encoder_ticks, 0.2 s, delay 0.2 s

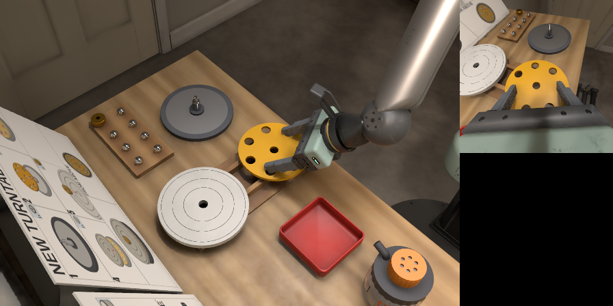R joints 69 27 53 133 -107 50 -49, 445 -285 871, 32 -66 -69, -90 -43 0, 83. Torso joints 420. Base. Camera 895 94 1622, -39 -46 -80, -76 65 0
2829,2357,2647,3560,831,2613,1492,83,420,0,0,2048

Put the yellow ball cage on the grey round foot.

2876,2334,2633,3478,901,2548,1361,81,420,0,0,2048
